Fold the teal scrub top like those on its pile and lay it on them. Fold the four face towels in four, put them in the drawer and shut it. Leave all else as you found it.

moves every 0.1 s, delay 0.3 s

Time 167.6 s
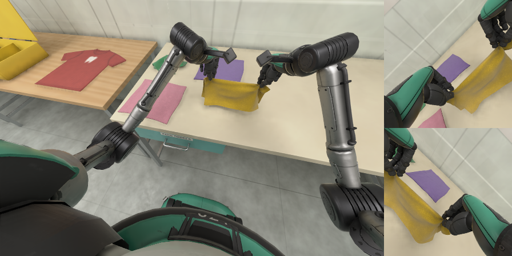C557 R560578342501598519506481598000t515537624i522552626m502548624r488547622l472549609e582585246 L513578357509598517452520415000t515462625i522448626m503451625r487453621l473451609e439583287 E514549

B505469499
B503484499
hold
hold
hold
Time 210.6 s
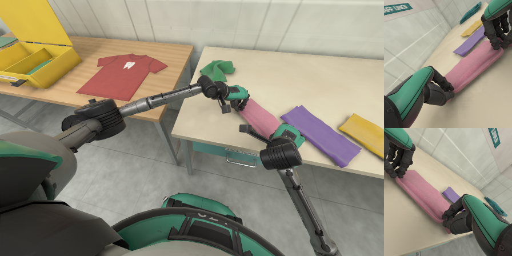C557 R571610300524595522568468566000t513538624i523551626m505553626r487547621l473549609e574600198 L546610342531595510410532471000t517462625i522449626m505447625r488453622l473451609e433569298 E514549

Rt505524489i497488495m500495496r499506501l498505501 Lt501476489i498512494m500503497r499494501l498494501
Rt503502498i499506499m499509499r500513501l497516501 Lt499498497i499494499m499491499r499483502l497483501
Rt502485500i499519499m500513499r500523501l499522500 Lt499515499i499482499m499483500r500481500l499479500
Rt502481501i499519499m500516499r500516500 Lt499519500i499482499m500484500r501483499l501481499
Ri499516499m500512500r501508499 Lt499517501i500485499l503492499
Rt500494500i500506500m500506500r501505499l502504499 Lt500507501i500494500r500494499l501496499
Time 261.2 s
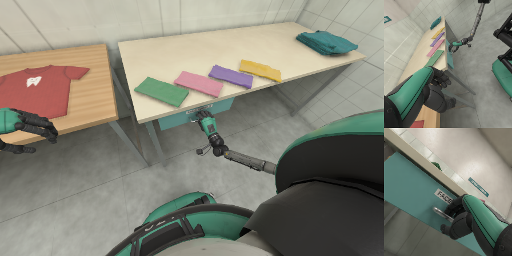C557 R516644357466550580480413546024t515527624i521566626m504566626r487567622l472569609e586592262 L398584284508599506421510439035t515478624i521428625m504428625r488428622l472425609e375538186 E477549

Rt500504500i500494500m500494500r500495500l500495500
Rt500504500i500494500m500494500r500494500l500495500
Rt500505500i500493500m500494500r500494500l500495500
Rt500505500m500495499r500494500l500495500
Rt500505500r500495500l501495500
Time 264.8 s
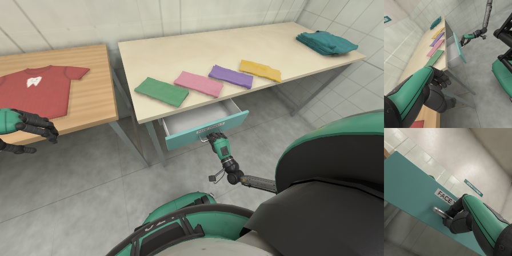C557 R529644326467550580480413546000t515542623i521550626m505547623r487547622l472555609e601583247 L398585284508599506421510439035t515478624i521428625m504428625r488428622l472425609e375538185 E477549

R508499481
R508498480
R509498479
R508499480
R508499481
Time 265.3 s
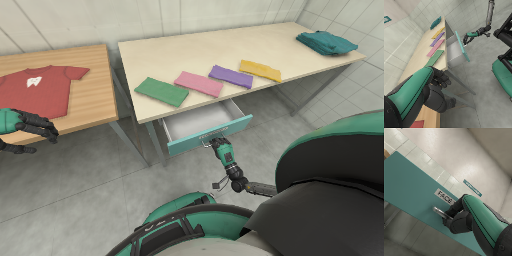C557 R533644317467550580480413546000t515541624i521550625m505546623r487547622l472555609e604580244 L398585284508599506421510439035t515478624i521428625m504428625r488428622l472425609e375538185 E477549

R507499482
R507498483
R506498486
R503498492
hold
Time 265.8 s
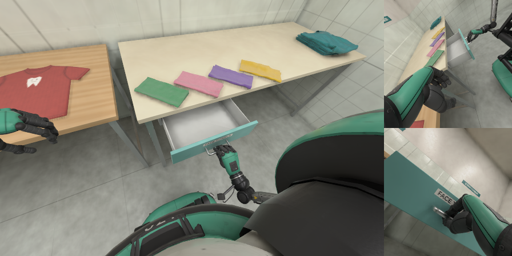C557 R537644308467550580480413546000t515541624i521550625m505546623r487547622l472555609e607577242 L398585284508599506421510439035t515478624i521428625m504428625r488428622l472425609e375538186 E477549

hold
Rt502523490i498486494m500496498l501497499
Rt501508497i499495498m500499499l500499500
Rt500499500i501500500m500501500r500501500l500501500
Ri502501500r500502500l500502500
Rt500499500i501502500m500502500r500503500l500502500
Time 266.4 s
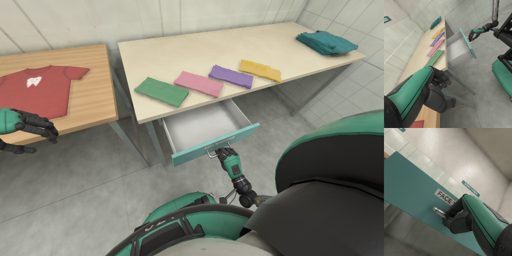C557 R537644307466549580480413545000t515539624i519550625m506547623r487547622l472555610e607576241 L398585284508599506421510439035t515478624i521428625m504428625r488428622l472425609e375538186 E477549

R500500499t500499499i501503500m500503500r500503500l500503500
Rt500496499i501507500m500508500r500507500l500506500
Rt500488500i500513500m500513501r500518501l500509500
Rt500484501i500517500m499514502r500522501l500510500
Rt500482501i500518500m499516502r500520499l500514500
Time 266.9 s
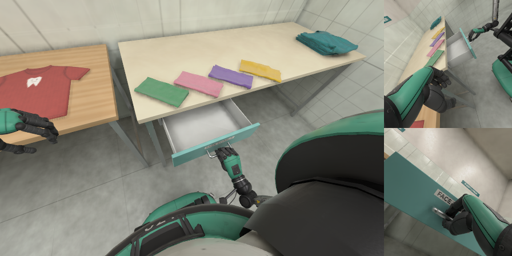C557 R537644306466549580481413546001t515537623i521554625m506551623r487551622l472560609e607576241 L398585284508599506421510439035t515478624i521428625m504428625r488428622l472425609e375538186 E477549

Rt500486500i500515500m499518501r500510499l500513500
Rt500493500r500508499l501511500
Ri500507500
Ri500506500m500503500
Ri500506500
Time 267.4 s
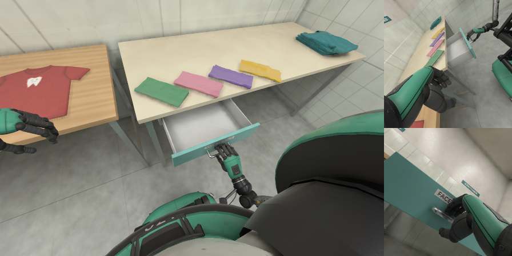C557 R537644306466550580481413546046t515515624i521575625m504577625r487577622l472579610e607576241 L398585284508599506421510439035t515478624i521428625m504428625r488428622l472425609e375538186 E477549

Ri500506501
Ri500506501m499502501
Rm500501501
Ri500506500
Rm500499500
hold
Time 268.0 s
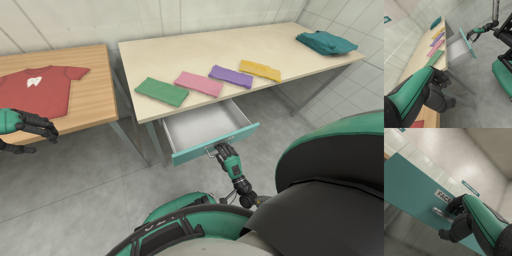C557 R537644306466550580481413546050t515514624i521579626m504580626r487580621l473582610e607576241 L398585284508599506421510439035t515478624i521428625m504428625r488428622l472425609e375538186 E477549

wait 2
Re501499508
Ri500504500e502498517
Re501498522
Re500498522
Re499498521
R500498500i500503500e500497519
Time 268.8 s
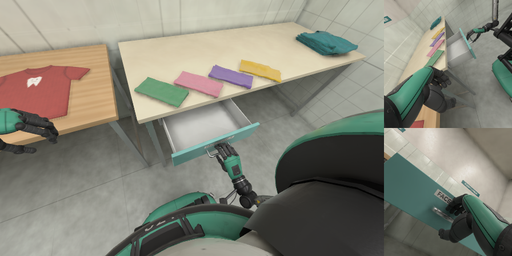C557 R537644306466550580481413546051t515514624i521580625m504579626r487580621l473582610e608575247 L398585284508599506421510439035t515478624i521428625m504428625r488428622l472425609e375538186 E477549

R503494493e503493511
R506489487i500501501
R507483485499500500500i500497500
R506479487499500499500
R505476491499499499500
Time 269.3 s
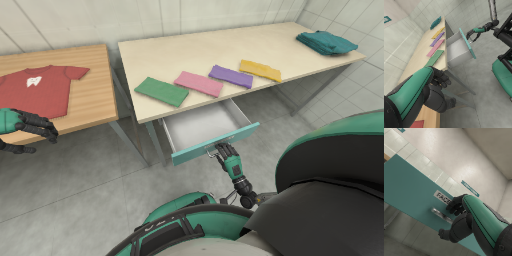C557 R538642304467550580481413546052t515514624i521583625m504579626r487580621l473582610e609572254 L398585284508599506421510439035t515478624i521428625m504428625r488428622l472425609e375538186 E477549

R504473495499499500500i500499500
R503471499499498500500
R502469502499497500500
R502467504499497499500
R501468507498497499500
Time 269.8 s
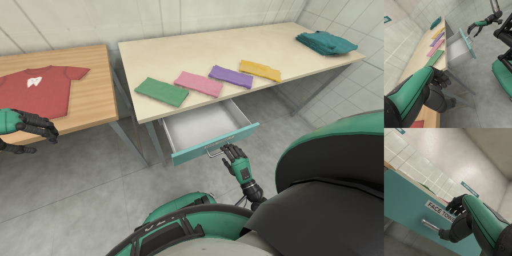C557 R541628299466552578479415548050t515514624i521580625m504579626r487580621l473582610e615560259 L398585284508599506421510439035t515478624i521428625m504428625r488428622l472425609e375538186 E477549

R495476518496496498500
R488485528495495497500
R485489534494494497500
R485490535494494497500
R484490536493494496500
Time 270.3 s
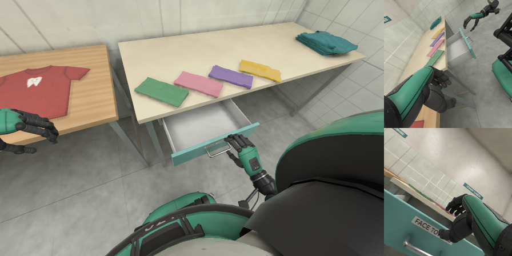C557 R539615306462558572472419551050t515514624i521579625m504579626r487580621l473582610e616543270 L398585284508599506421510439035t515478624i521428625m504428625r488428622l472425609e375538186 E477549

R483490536493493495500
R481489534492493495500
R478488531492493494500
R475487527492492493500
R473487525491492492500
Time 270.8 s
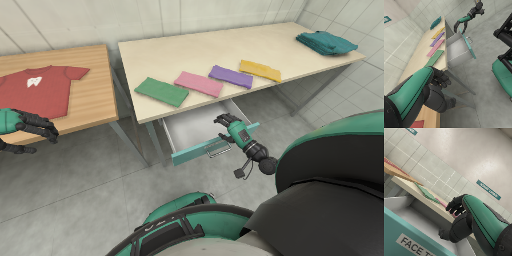C557 R530610323459569560461428557050t515514624i521579625m504579626r487580621l473582610e614531277 L398585284508599506421510439035t515478624i521428625m504428625r488428622l472425609e375538186 E477549

R472487525491492492500
R474488524492492492500
R479489519494493494500
R484492515495495496500
R486493513496496497500
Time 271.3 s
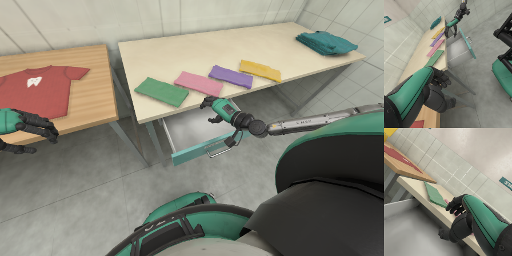C557 R516605337463583542443444561050t515514624i521579625m504579626r487580621l473582610e614533277 L398585284508599506421510439035t515478624i521428625m504428625r488428622l472425609e375538186 E477549

R484493512496496497500
R480494515496496496500e489527511
R476495516496495495500e483530516
R473496517495494493500e479527521
R470496520495493492500e470525527
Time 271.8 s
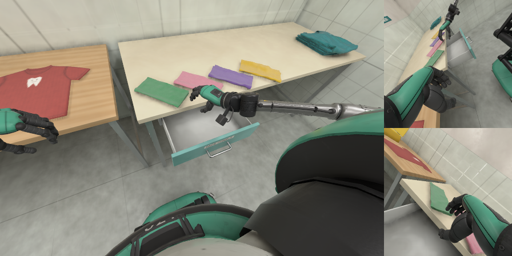C557 R508601345467589530434455560050t515514624i521579625m504579626r487580621l473582610e611547279 L398585284508599506421510439035t515478624i521428625m504428625r488428622l472425609e375538186 E477549

R468495521494492491500e464523531
R467494522494492491500
R468495522495493492500
R469496521495494492500
R471498520495494492500
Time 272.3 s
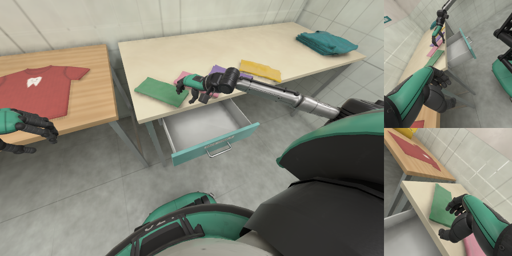C557 R491599356479597515420474554050t515514624i521579625m504579626r487580621l473582610e594560294 L398584284508599506421510439035t515478624i521428625m504428625r488428622l472425609e375538186 E477549

R473501520497495494500
R475504520498496495500
R477506520498497495500
R479506519499497495500
R480506518499497496500
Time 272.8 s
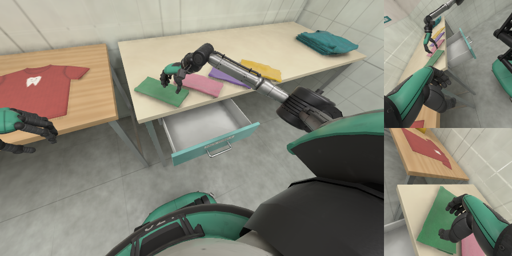C557 R478599366489599506413488548050t515514624i521579625m504579626r487580621l473582610e570563306 L398584284508599506421510439035t515478624i521428625m504428625r488428622l472425609e375538186 E477549

R481506517499497496500
R482505516499498496500
R485504514499498497500
R491502508
hold
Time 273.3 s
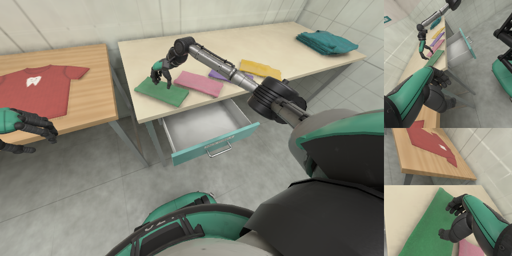C557 R466602376498600500409498542050t515514624i521579625m504579626r487580621l473582610e550559311 L398584284508599506421510439035t515478624i521428625m504428625r488428622l472425609e375538186 E477549

hold
hold
hold
R500501500
R501506500
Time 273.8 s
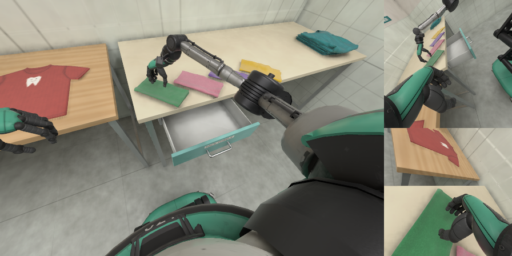C557 R463603378499600500409500541050t515514624i521579625m504579626r487580621l473582610e545558312 L398584284508599506421510439035t515478624i521428625m504428625r488428622l472425609e375538186 E477549

R502511499
R502516498
R502517499
R502516499500501499500
R502514499
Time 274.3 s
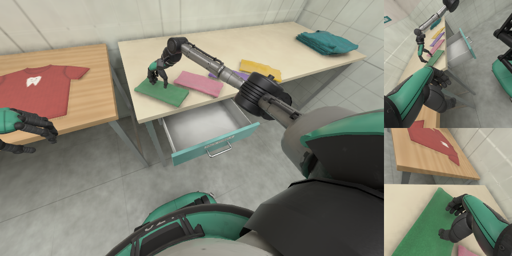C557 R464607378499600500409499541050t515514624i521579625m504579626r487580621l473582610e545560311 L398584284508599506421510439035t515478624i521428625m504428625r488428622l472425609e375538186 E477549

R502508499
R502504499500500500500
hold
hold
R501504500t500505500i500495500m500495500r500495500l500497500
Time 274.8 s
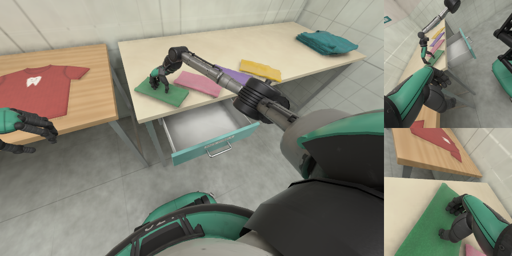C557 R464612378500600500409500542050t515515624i521580625m504579625r487580621l473582610e545562310 L398584284508599506421510439035t515478624i521428625m504428625r488428622l472425609e375538186 E477549

hold
Ri500495500m500495500r500495500
Rt500504500i500495500m500495500r500495500l499497500
Rt501504500i500495500m500495500r500495500
Rt500505500i500495500m500495500r500495500l500497500
Ri500495500m500495500r500495500l500497500
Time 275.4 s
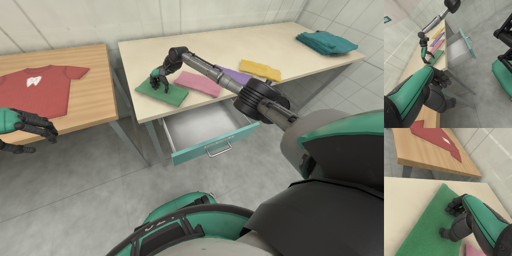C557 R464612378500600501409499542043t515518624i521575625m504575625r487575622l473579610e545562310 L398584284508599506421510439035t515478624i521428625m504428625r488428622l472425609e375538186 E477549

Rt500505500i500495500m500495500r500495500l500497500
Rt500505500i500495500m500495500r500495500l500497500
Rt501506500i500495500m500495500r500495500l500496500
Rt501506500i500494500m500495500r500495500l500496500
Rt500506500i500494500m500495500r500495500l500495500
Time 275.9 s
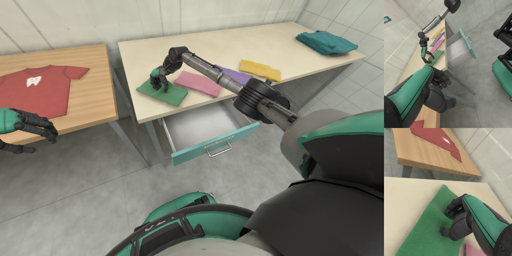C557 R464612378500600500409500542031t514522625i521568626m504567625r487567622l472574610e545562310 L398584284508599506421510439035t515478624i521428625m504428625r488428622l472425609e375538186 E477549

Rt500507500i500494500m500495500r500495500l500495500
Rt500507499i500494499m500495500r500495500l500494500
Rt500508499i500493499m500495500r500495500l500494500
Rt500508499i500494500m500495500r500495500l500494500
Rt501502499i500495500m500495500r500495500l500494500
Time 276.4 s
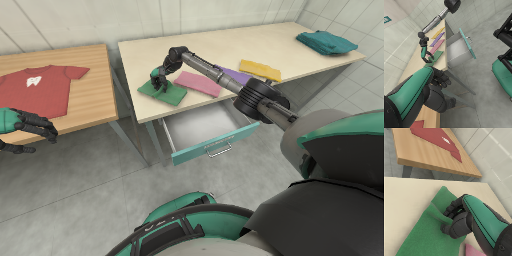C557 R464612378500600500409500542018t515527625i521560626m504559625r487559622l472567610e545562310 L398584284508599506421510439035t515478624i521428625m504428625r488428622l472425609e375538186 E477549

Ri500493499m500495500r500494500l500494499
Ri500492499m500495500r500494500l500494499
Rm500495500l500494500
Ri500496499m500495500
Rt501512498i500495498m500498499l500495500
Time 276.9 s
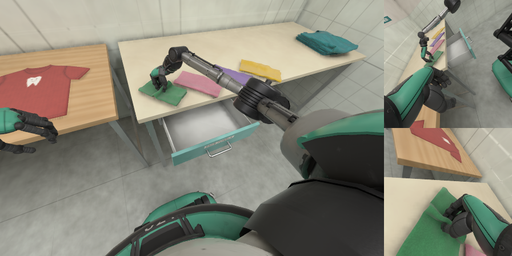C557 R464612378500600501409499542011t515528625i521554626m504553625r487550622l472557609e545562310 L398584284508599506421510439035t515478624i521428625m504428625r488428622l472425609e375538186 E477549

Rt502526493i499488495m501495497
Rt504538485i498481491m501492495
Rt505539483i497480490m501490494
Ri497479490
Rm501489495
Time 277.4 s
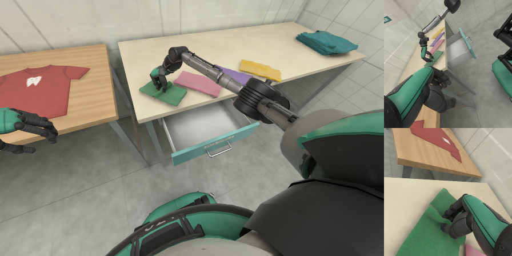C557 R464612378500600501409499542007t515529625i522550626m504550625r487547622l472549609e545562310 L398584284508599506421510439035t515478624i521428625m504428625r488428622l472425609e375538186 E477549

Rt505538483
Rm500488495
Ri497479490
hold
R501504499i497479489
R501498499
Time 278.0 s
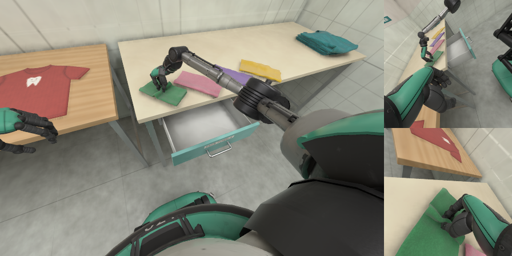C557 R464612378500600501409499542005t516530625i521549625m508550626r487547622l472549609e545562310 L398584284508599506421510439035t515478624i521428625m504428625r488428622l472425609e375538186 E477549

R501491500
R501484500e504491503
R500479500t504539483
R500476500
R500475500
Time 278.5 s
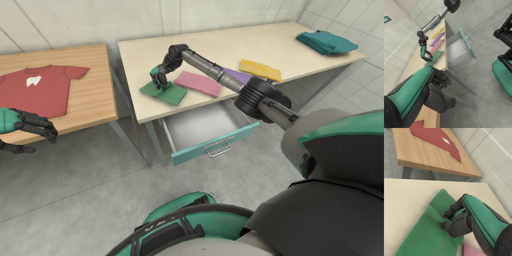C557 R465609378500600500409500542005t516530625i521549625m508550626r487547622l472549609e547560311 L398584284508599506421510439035t515478624i521428625m504428625r488428622l472425609e375538185 E477549

R500473500
R500474500
R500473500
R500473499
R502474498500498501500
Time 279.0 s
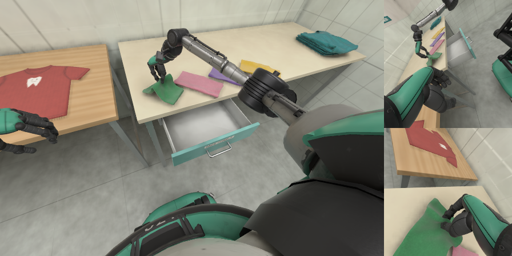C557 R465595378500600500409500542005t516531625i521550625m508550626r487547622l472549609e548556313 L398585284508599506421510439035t515478624i521428625m504428625r488428622l472425609e375538186 E477549

R503476497501497502500
R505478495501496503500
R506480495501495504500
R505483495501495504500
R505486496501496503500
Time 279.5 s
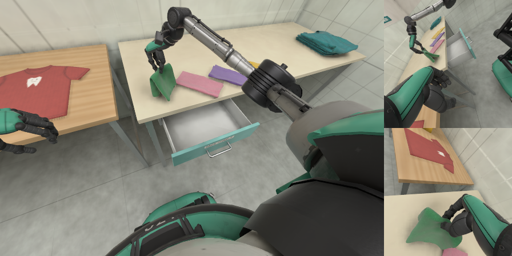C557 R466582377497600502408497538005t516531625i521550625m508550626r487547622l472549609e550552314 L398585284508599506421510439035t515478624i521428625m504428625r488428622l472425609e375538186 E477549

R502492497
hold
hold
hold
hold
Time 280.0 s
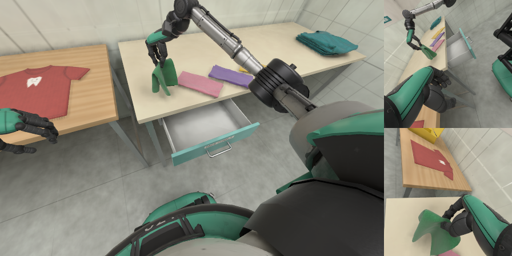C557 R467576375493600503406492533005t516531625i521550626m509550626r487547622l472549609e553552314 L398585284508599506421510439035t515478624i521428625m504428625r488428622l472425609e375538186 E477549

hold
hold
hold
hold
hold
